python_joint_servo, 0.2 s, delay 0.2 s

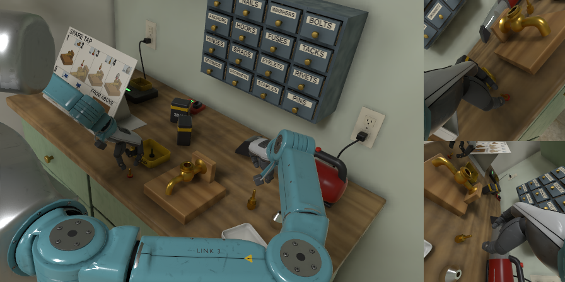R joints 94 56 -80 91 99 -49 -39, 601 -244 153, 35 0 -94, 42 90 15, 25, tips 15 19 124, 15 74 126, 6 43 75. L joints 104 42 -109 125 48 -64 80, 465 116 48, 0 0 -100, -96 28 0, 12, tips 15 -28 124, 15 -66 126, 6 -44 74. Torso joints 306. Base. Camera -94 -546 713, 69 47 -55, 61 -78 11
right.servo_j([1.649, 0.979, -1.404, 1.580, 1.735, -0.858, -0.686])
right.gripper.move(0.025)
right.move_thumb(0.015, 0.019, 0.124)
right.move_index(0.015, 0.074, 0.126)
right.move_middle(0.006, 0.043, 0.075)
left.servo_j([1.820, 0.741, -1.901, 2.187, 0.841, -1.116, 1.393])
left.gripper.move(0.012)
left.move_thumb(0.015, -0.028, 0.124)
left.move_index(0.015, -0.066, 0.126)
left.move_middle(0.006, -0.044, 0.074)
torso.move(0.306)
base.move(0.000, 0.000, 0.000)

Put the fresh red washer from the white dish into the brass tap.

right.move_index(0.015, 0.074, 0.125)
left.servo_j([1.782, 0.735, -1.911, 2.177, 0.793, -1.108, 1.409])
left.gripper.move(0.005)
left.move_thumb(0.015, -0.034, 0.123)
left.move_index(0.015, -0.058, 0.124)
left.move_middle(0.006, -0.044, 0.072)
